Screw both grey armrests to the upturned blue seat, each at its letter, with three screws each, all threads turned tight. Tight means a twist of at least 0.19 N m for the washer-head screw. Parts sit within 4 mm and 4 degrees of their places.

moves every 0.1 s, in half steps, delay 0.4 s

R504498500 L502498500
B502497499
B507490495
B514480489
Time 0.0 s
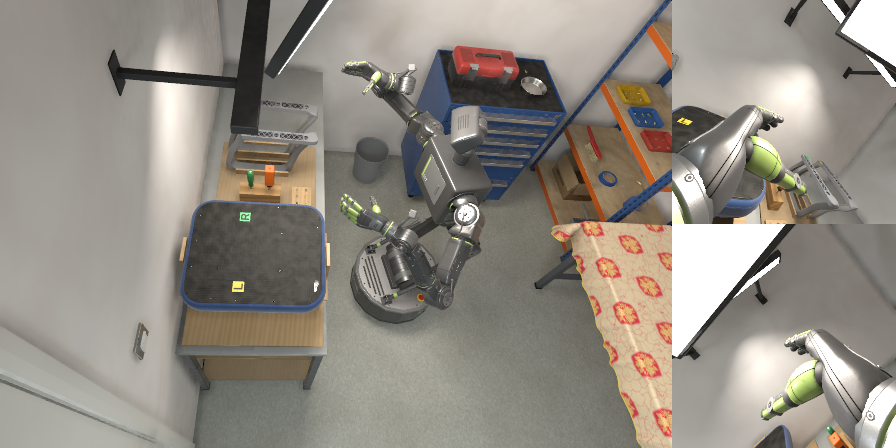C558 R553761567424500435438469572096t515488623i521606624m504606625r487607622l472604602e596820635 L559802462462517591589535531096t515512623i521394624m504394625r487393622l472396602e644859400

B521469484
B527460480
B532453476
B534449474
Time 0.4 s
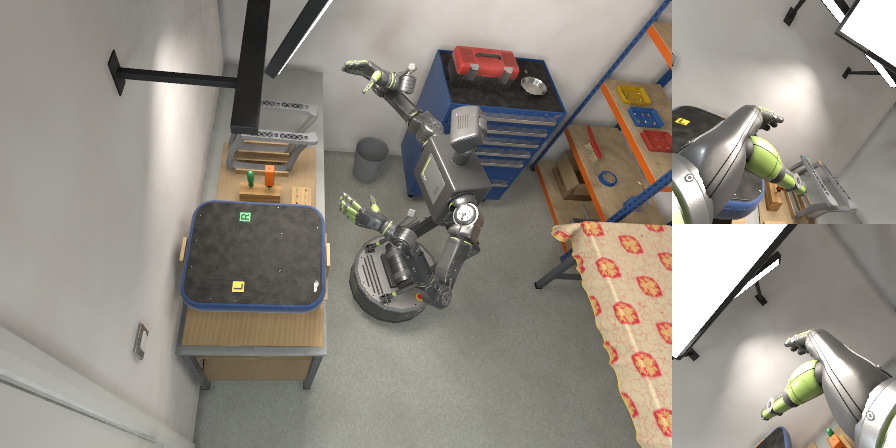C558 R552760569423500436439469573096t515488623i521606624m504606625r487607622l472604602e595820636 L557802464463517591589535530096t515512623i521394624m504394625r487393622l472396602e641859402

B536446473
B536445472
B535447473
B532451475
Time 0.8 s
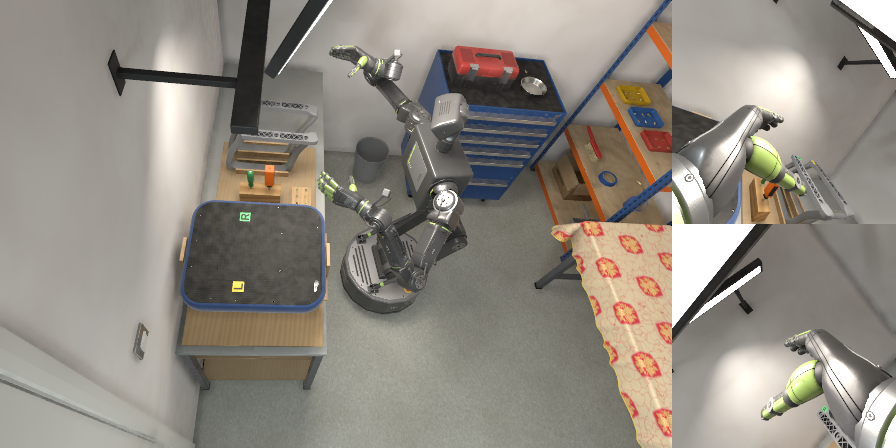C558 R538761592419500441443470577096t515488623i521606624m504606625r487607622l472604602e588820654 L537802487469517593591534524096t515512623i521394624m504394625r487393622l472396602e620859416

B529457478
R507496495 B524465482
B518474487
L507498489 B511484492
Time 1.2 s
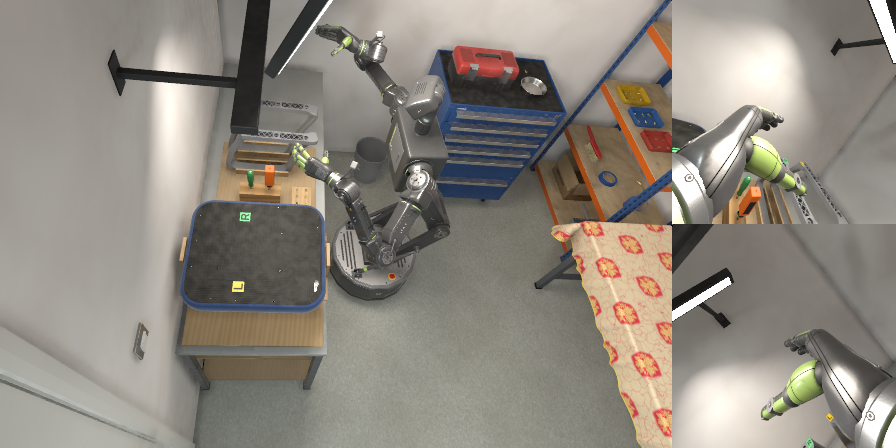C558 R524761622415500447450470581096t515488623i521606624m504606625r487607622l472604602e578820679 L514802517476517596592534517096t515512623i521394624m504394625r487393622l472396602e592859440

hold
hold
hold
hold
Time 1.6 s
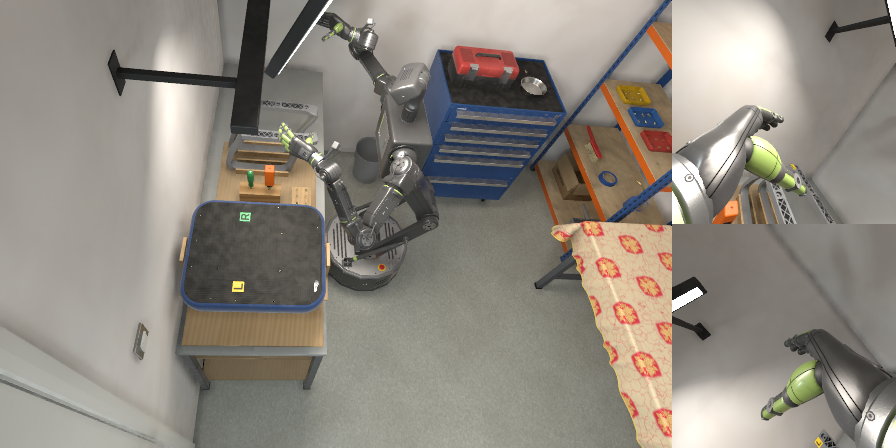C558 R517761641413500452454470583096t515488623i521606624m504606625r487607622l472604602e573820696 L502802537481517597593534512096t515512623i521394624m504394625r487393622l472396602e574859457

hold
hold
hold
hold
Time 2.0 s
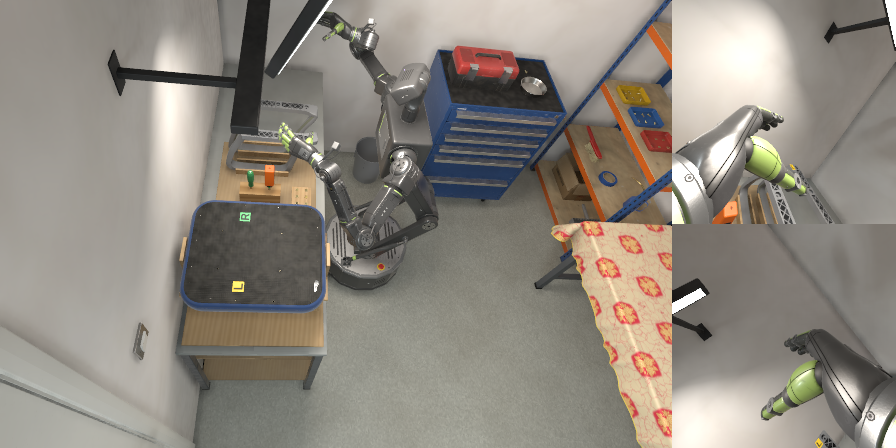C558 R518760639412500452454469583096t515488623i521606624m504606625r487607622l472604602e572820698 L503802535481517597593535512096t515512623i521394624m504394625r487393622l472396602e572859458

hold
hold
R501502494510496495500t500506501i500494501m500493500r500493500l500495503 L504498504492500505500t500494501i500506501m500507500r500507500l500505503
R497508490523492490500t500505501i500497501m500499500r500494500l500496502 L505498512483498511500t500495501i500503501m500501500r500506500l500504502
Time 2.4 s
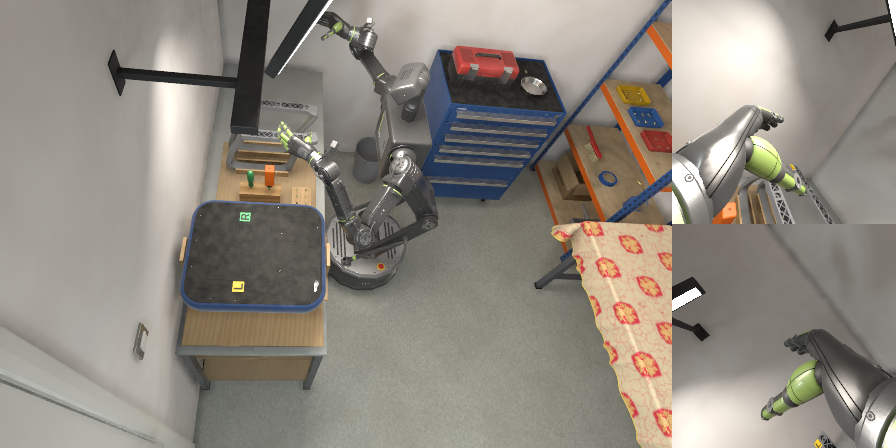C558 R516761641412501452454470583096t515488623i521606624m504606625r487607622l472604602e573820698 L501802537481517597593534512096t515512623i521394624m504394625r487393622l472396602e572859459

R495512486533488485500t500522504i500488503m500492500r500492500l500494503 L505500516476498516500t500478504i500512503m500508500r500508500l500506503
R492518481540484481500t500505500i500494500m500495500r500495500 L504502520472498520500t500495500i500505500m500505500r500505500
R488524479548480482500i500496500 L502504524466500523500
R484528478552476483500m500497500 L500506528459500527500m500503500
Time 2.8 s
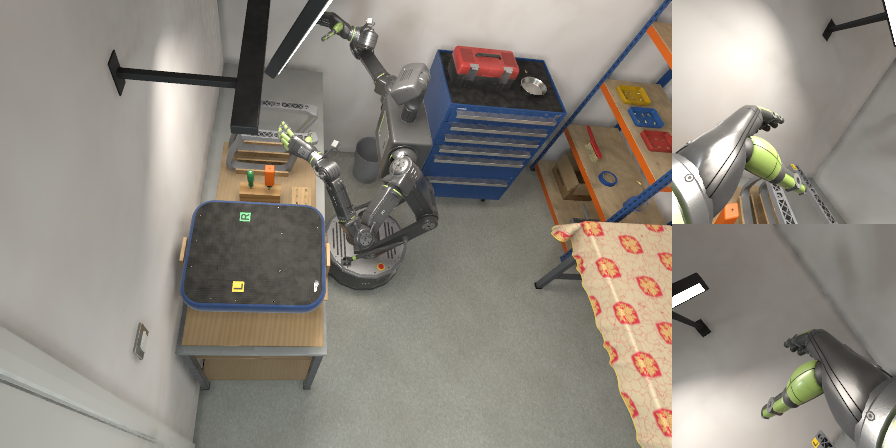C558 R517762640413505450452466581096t515491624i521602625m504603625r488603622l472602604e573820698 L502802537481520596592537511096t515509624i521398625m504397625r487397622l472398604e571858459

R482534480552474483500t500512501i500496501m500494500 L497508532458500526500t500488501i500505501m500506500
R481536482552472485500t500499500i500500499m500499500l500502499 L497510534459502527500t500501500i500500499m500501500l500498499
R481540484553472489500i500501499 L494510540458506526500i500499500
R481544484553470493500 L492512543458508526500
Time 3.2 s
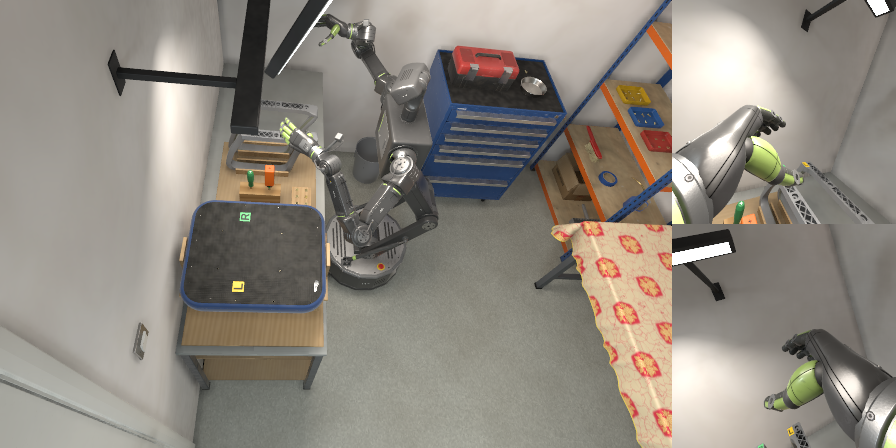C558 R514768635423533446437451560082t515499625i521595626m504598625r488597622l472595607e575819699 L502804542476539589585552501082t515501625i521404626m504403625r488403622l472405607e568855459

R479546484551466494500 L490516547458510524500
R479548486551466496500 L487522551458510524500
R479552488550466500500 L487526551458512524500
R479556490550464502500 L490528549460514523500
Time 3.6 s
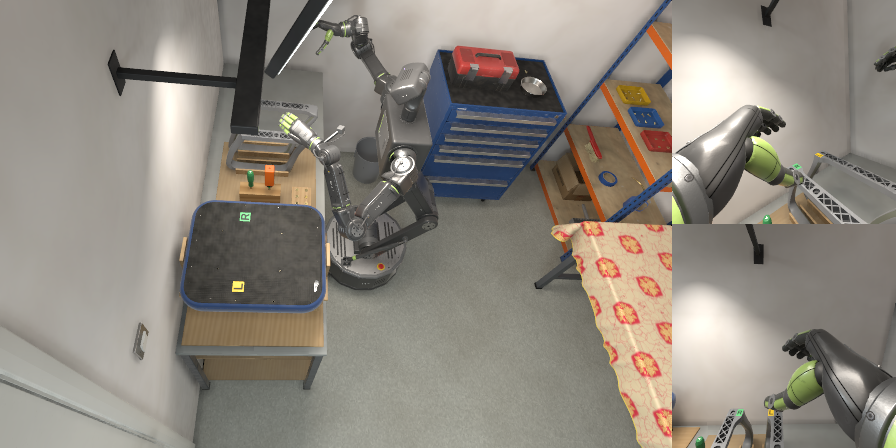C558 R510777632439561449422442525081t515499625i521595625m504596625r488597622l473595607e574820699 L500807549468559574574565480081t515501625i521404625m504404625r488403622l473405607e562849461

R477558490548462504500 L490530547458514520500
R477558490548460506500 L490532545458516520500
R477562492545460508500 L490534541458516520500
R476566494545460510500 L491536537458516518500
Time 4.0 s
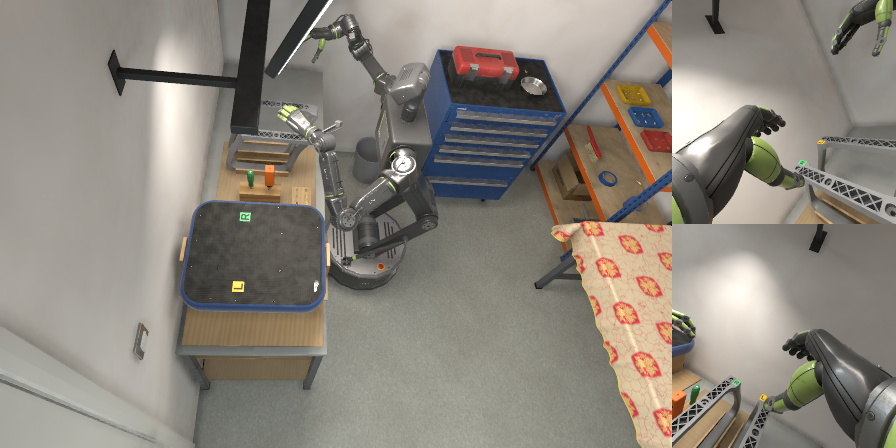C558 R506789630452579461420443482083t515498624i521596625m504596625r488597622l473595607e572822698 L496813560462574556559566453083t515502624i521404626m504404625r488403622l473405607e554843468

R478566496543460512500e489512493 L491536533458518518500
R478568496543458514500 L493538534456520516500
R478570498543456516500 L495538532457520514500
R478576498541456516500 L495538530459520514500
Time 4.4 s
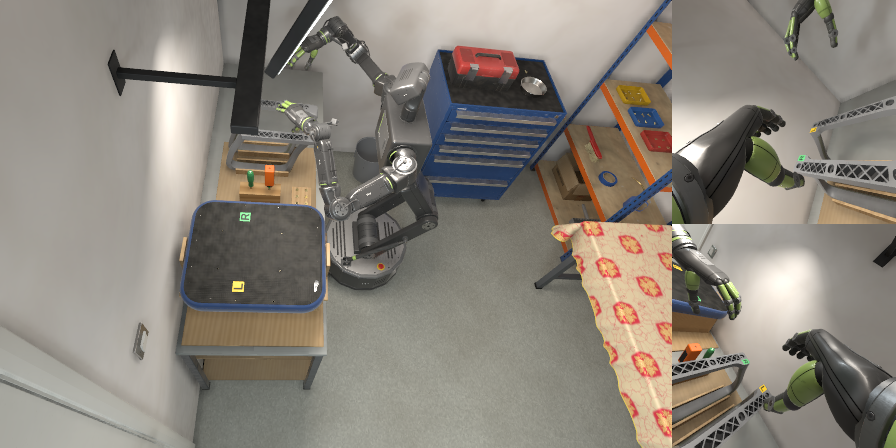C558 R501803629458588476434452442083t515498624i521596625m504596625r488597622l473595607e569825696 L493821569456582536543555428083t515502624i521404626m504404625r488403622l473405607e547838475

R478574502539456515500 L496534528461522513500
R478572502537456517500 L498532528463522511500
R482564502533460517500 L502526526469520509500
R486556503529466515500 L504520524475516508500
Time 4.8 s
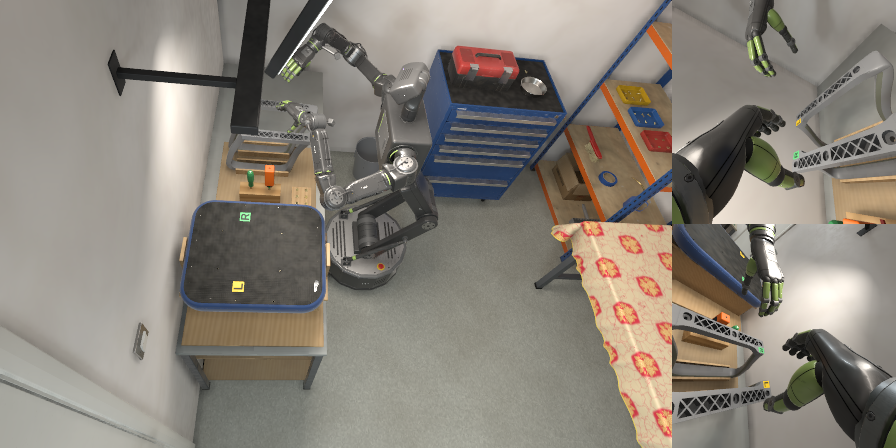C558 R495818629454588490461470413083t515498624i521596625m504596625r488597622l473595607e567829695 L491830575450585516526532409083t515502624i521404626m504404625r488403622l473405607e542832483

R492542501521474510500 L504514518481512506500
R494528499513482507500 L505510512486510505500
R498514500508490505500 L504504504
hold
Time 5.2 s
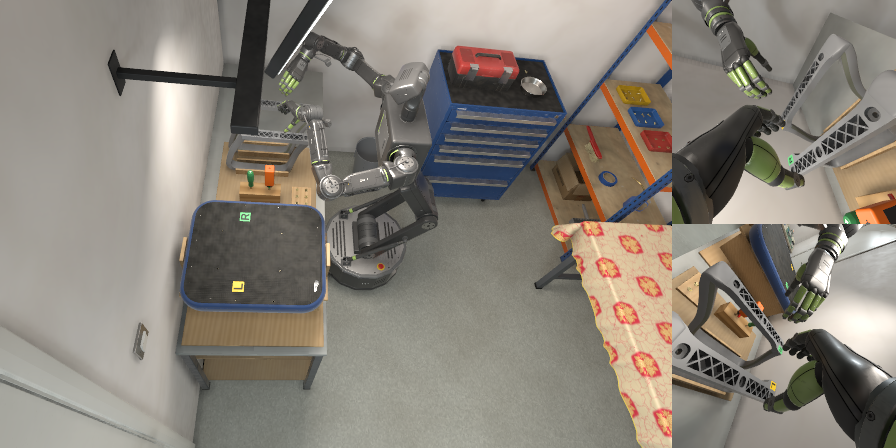C558 R490833631446584497492491401083t515498624i521596625m504596625r488597622l473595607e565834693 L490837581445584502509508401083t515502624i521404626m504404625r488403622l473405607e538828491

L502498498500500500500
hold
hold
hold
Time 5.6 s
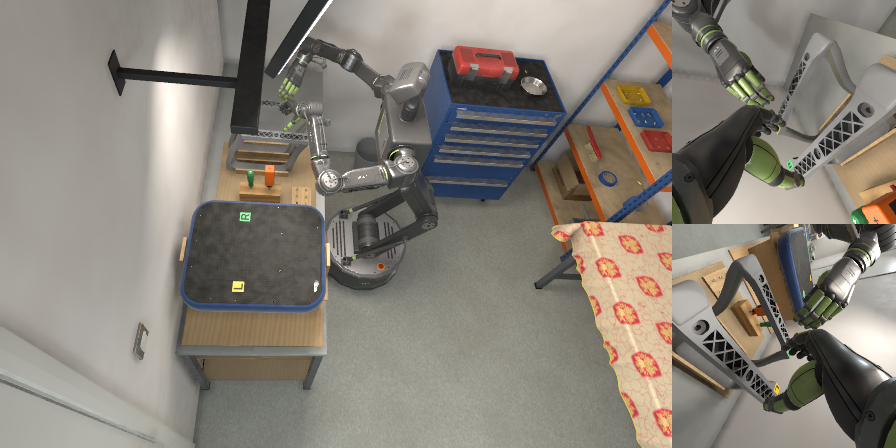C558 R488839631443582497504500400083t515498624i521596625m504596625r488597622l473595607e564836692 L490839584443582498504500400083t515502624i521404626m504404625r488403622l473405607e537826495

hold
R504496496 L504496496
R504494496 L504494496
hold
hold
R502498496
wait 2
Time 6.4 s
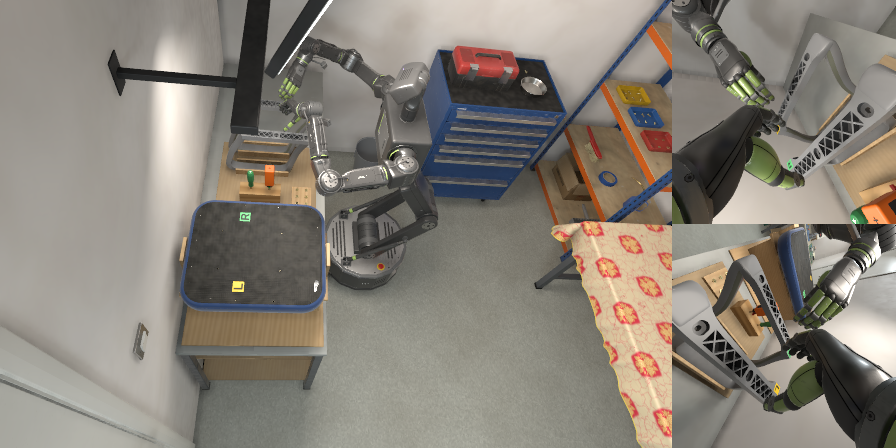C558 R489839631443582498504500400083t515498624i521596625m504596625r488597622l473595607e564836692 L490839584443582498504500400083t515502624i521404626m504404625r488403622l473405607e537826495

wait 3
R492518497500502500500t500510500i500494500m500490500r500490500l500494502 L490520497t500490500i500511500m500510500r500511500l500506502
R482542498 L474542496t500489501i500504501m500503500r500506500l499502501
R470562497t500504500i500494500m500495500r500495500 L460562494500502500500t500497500i500501500m500503500r500503500l499504501
R464568497500502500500t500503500i500494500m500497500r500497500 L454568496t500497500i500501499m500504500r500503500l499501500
R464564495t500508500i500494501m500497500e491520489 L458566496t500499499i500506499r500504500
R468554495t500503500i500497500m500498500l499503499 L462556497i500502500
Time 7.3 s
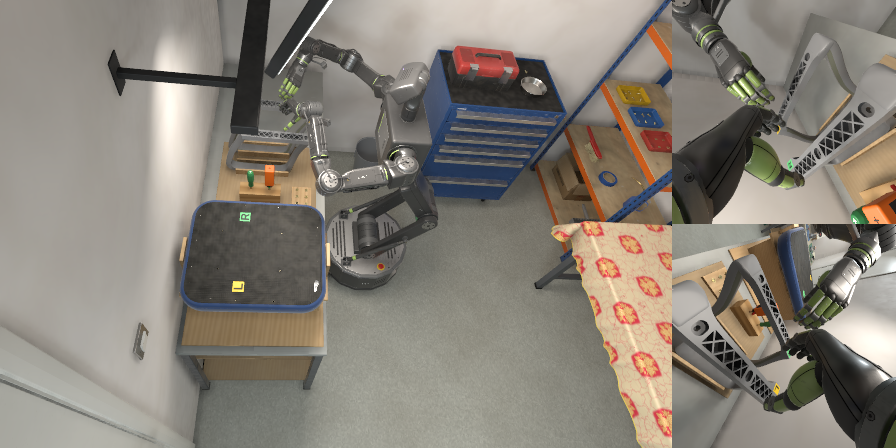C558 R488840631443582498503500400080t515500625i521595625m504594625r488594622l473593608e564836692 L490840584443582498503500400079t515500625i521406626m504406625r488406622l473407608e537827495

R474542498t500509500i500494500m500497500 L470544495t500496500i500502500
R482532498t500497500i500501500m500501500l499504499 L478532496t501480498i500511499m500507499
R490516497m500501500 L490518499t499500500i500502500m500501500
R498504498i500503500m500501500l499504499 Lt500505500i500499500m500499500
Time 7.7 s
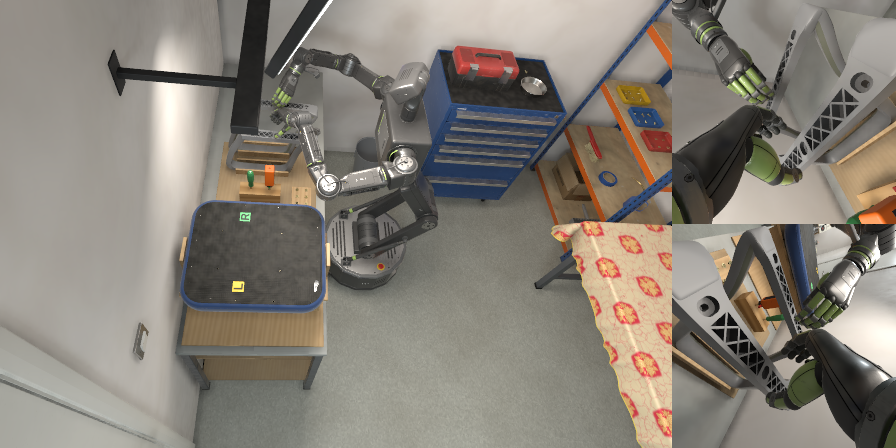C558 R480854631443582498502500400063t515508625i521586625m504586625r488587622l474585610e563842690 L480854583443582498503500400066t515493625i521412625m504413625r488412622l472412609e537835496

Rl499503499 L502498498
Rt500504500i500496500m500495500r500495500l500497500 Lt500501500i500504500m500505500r500505500l500505500
Rl500497500 Lt499500500m500505500
Ri500496500m500495500r500495500l500499499 Lt500499500m500505500r500505500l500504500
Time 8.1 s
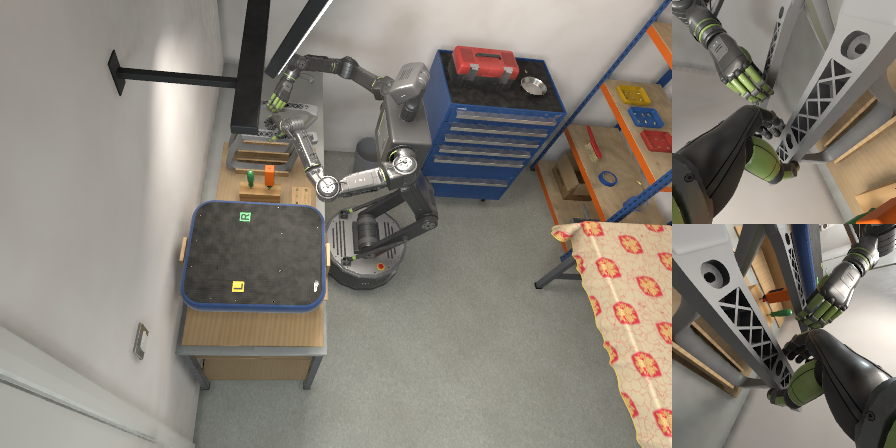C558 R476862631443582498502500400060t515510625i521585626m504585625r488586622l473587610e561844688 L475862583443582498503499400049t516482624i521419625m504418625r488414622l472412609e537839497

Rt500504500i500495500m500495500r500495500l499502499 Li500505500m500505500r500505500l500504500
Rt500504500i500495500m500495500r500495500l499503498 Li500505500m500505500r500505500l500505500
Rt500504500i500495500m500495500r500495500l499503498 Li500505500m500505500r500505500
Rt500504500i500494500m500495500r500495500l499508498 Lt500501500i500506500m500505500r500505500l500504500
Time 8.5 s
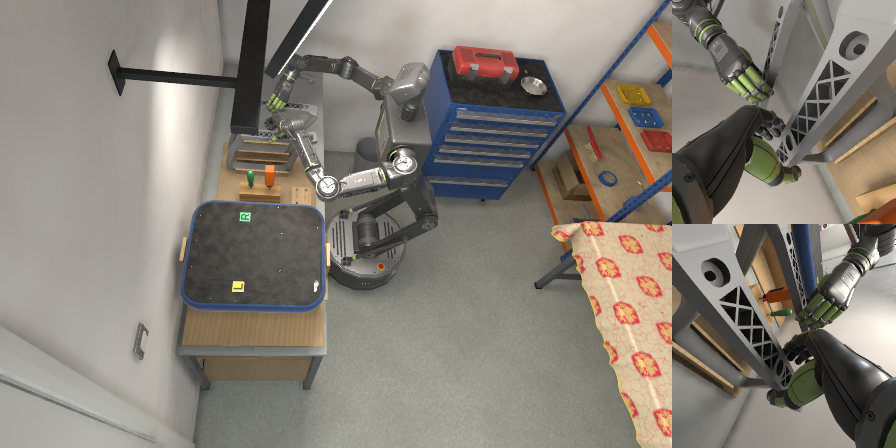C558 R476862631443582498502500400056t515511625i521583626m504582625r488582622l473584611e561844688 L475862583443582498503499400057t515490624i521419626m504419625r488417622l472416609e537839497

Rt500499500i500494500m500495500r500495500 Li500506500m500505500r500505500l500505500
Ri500494500m500495500r500495500 Li500506500m500505500r500505500l500505500
Rt500508499i500496499m500498499r500494500 Li500506500m500505500r500505500l500505500
Rt502528494i500489497m500495498l500499500 Li500506500m500505500r500505500l500505500
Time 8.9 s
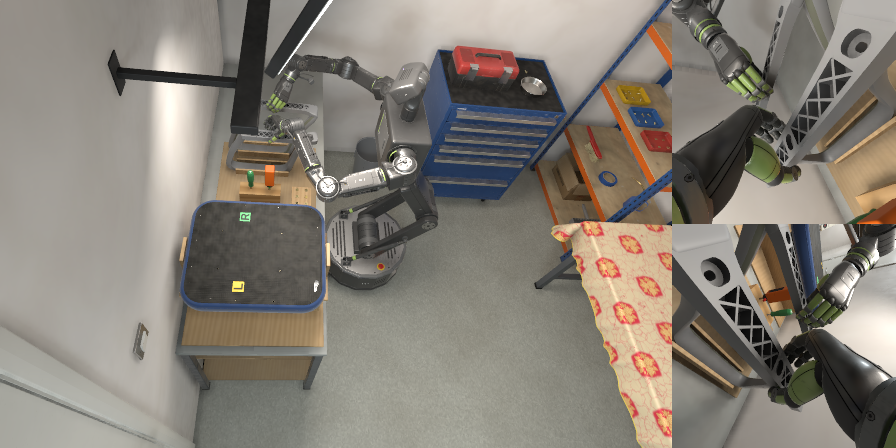C558 R476862631443582498502500400047t515515625i521577626m504576625r488577622l473582611e561844688 L475862583443582498503500400051t515490624i521424626m504424625r488423622l472422609e537839497

Rt504544486i499481494m500491497 Li500502500m500505500r500505500l500505500
Rt504546483i499476493m500488496r500494498l500498501 Lt500499500m500505500r500505500l500505500
Rt504545482i499474491m500485495r500492498l500497501 Lt500496500i500503499m500500499r500507500l500507500
Lt501478498i500512497m500504498
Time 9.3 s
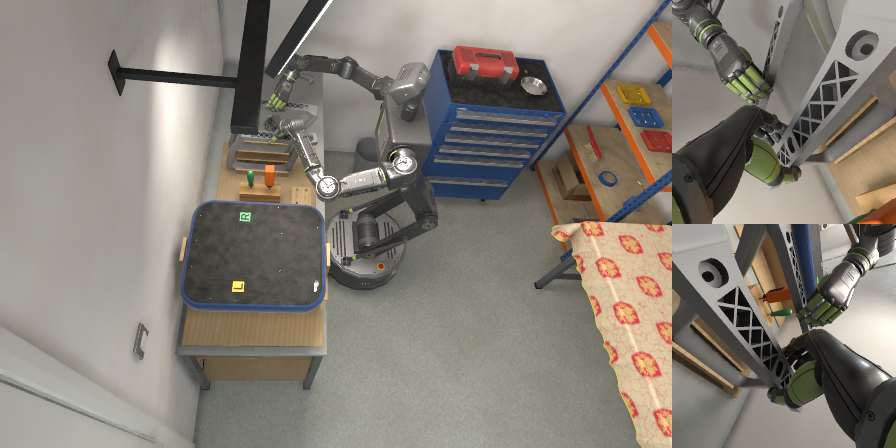C558 R476862631443582498502500400043t515513625i521572626m504572626r488570622l472590609e561844688 L475862583443582498503500400045t515491624i521431626m504431625r488429622l472427609e537839497

Rl500499500 Lt503461491i499520493m500508496
Lt504451485i499526490m500513495
Lr501508497
Lt504452484i498529489m501516494l500503500
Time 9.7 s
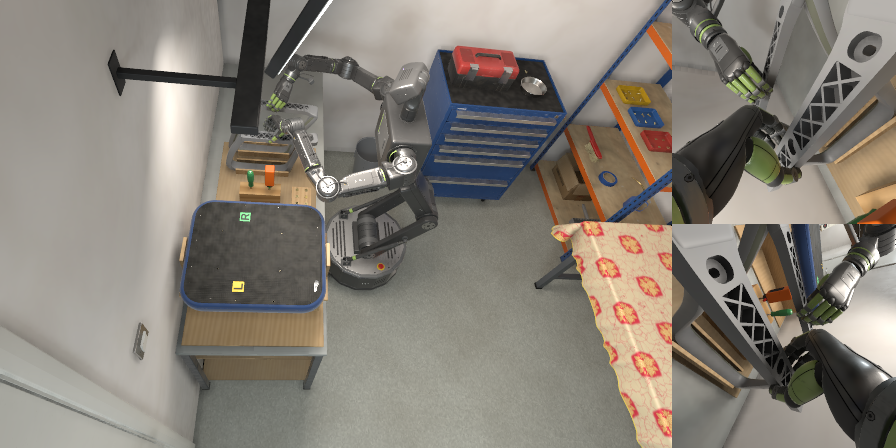C558 R476862631443582499502500400040t516518624i521573625m504573625r487569622l472588610e561844688 L475862583443582498503500400044t515492624i521433626m504434626r488436622l472434609e537839497

hold
Rl500499500 Lr500504499
hold
Li494529488r500501500
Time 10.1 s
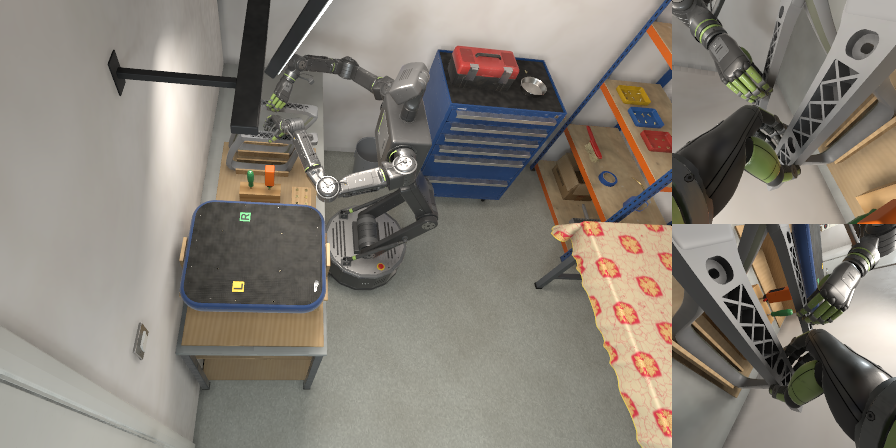C558 R476862631443582499502500400039t515518624i520573625m503573625r487569622l472586610e561844688 L475862583443582498503500400040t516488624i523434626m504433625r488438622l472437609e537839497

R502494498 L504496498
R502474498 L504478498e496480504
R502452496 L502454498
R504434496 L502432498502500502500
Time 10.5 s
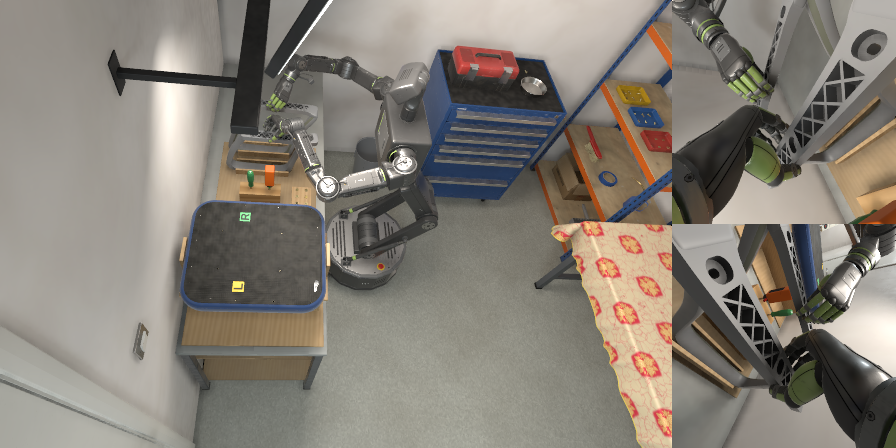C558 R476862631443582498503500400039t515518624i520573625m503573625r487569622l472586610e561844688 L475862583443582499503500400039t516488624i526434626m505433625r488445620l472440609e537839497

R508428497 L508426499
R506434497t503544482i500473492m501485495r501491497l500499500 L508434497
R504450498 L506450497
R502472498 L504472498
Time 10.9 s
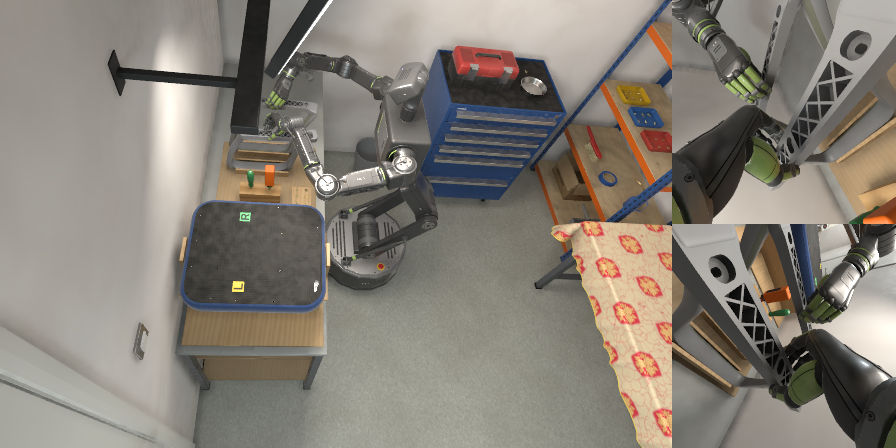C558 R475857631443582499502500400039t516518624i521573625m504573625r487569622l472586610e560843688 L474858583443582498502499400039t514487624i515433626m504433626r488446619l472440609e537836497

Lt502453484i505531487m501517493r500501500
hold
Rt504543483m500482494r500502501l500499500
hold
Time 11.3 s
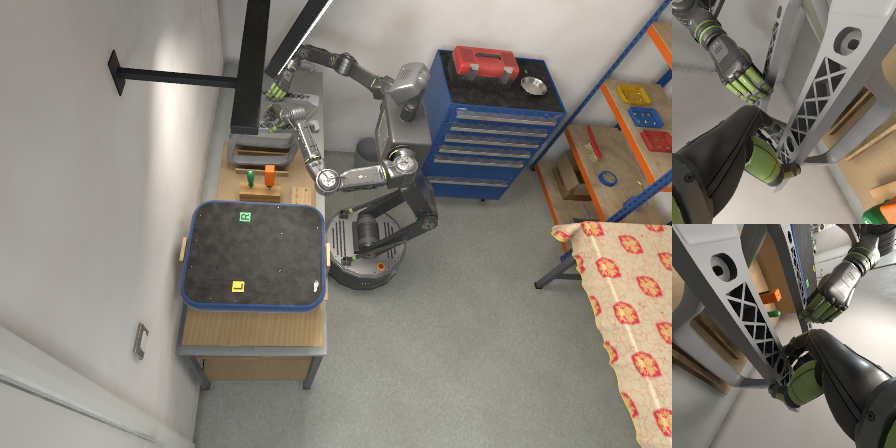C558 R476846631443582499502500400039t516519624i522573626m504573626r488567622l472585610e557838686 L475846583443582498502500400039t516487624i515433626m504433626r488446619l472440609e536830498

L504494496
R506490499 L504490496
R508474497 L506468497
R513452493498500502500 L510440497500502502500
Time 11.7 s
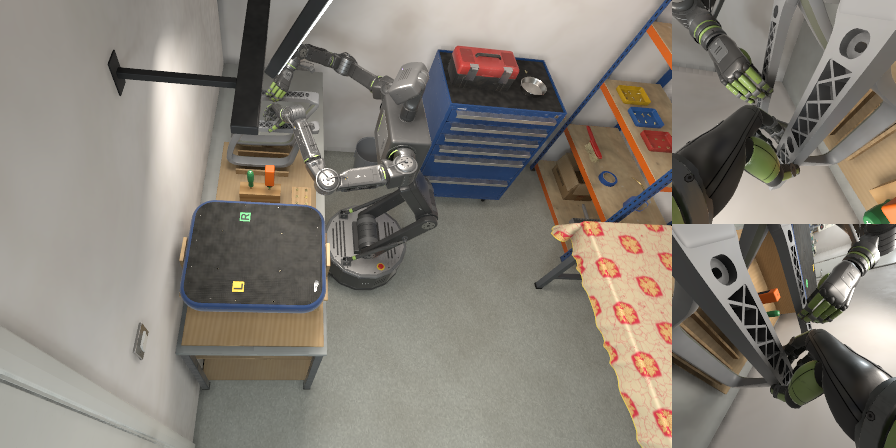C558 R475846631443582499502500400040t514520624i523573626m505575626r488561620l472584610e557838686 L475846583443582498502499400039t514487624i518433626m504432626r488447619l472440609e536829499

R517430489t506543484i497472491 L514412497t503454484i502531487m500518492
R521416488498500502500 L516398497498502500500
R521410486 L516388495498502500500
R521406486496500502500e483456486 L516386495498502502500e504428526
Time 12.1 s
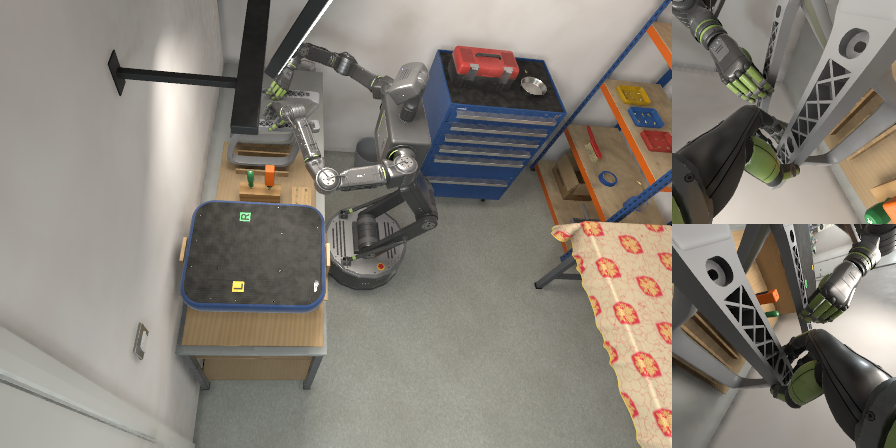C558 R476843631443582499502500400040t513520624i523573626m505575626r488562620l472583610e557837686 L475842583443582498502500400039t514487624i518433626m504432626r488447619l472440609e536828499

R521406486 L515386491498502502500e508426527
R524406484 L516388483e512430521
R524408478498500502500 L517398465498502502500
R525410470496502502500 L517410441
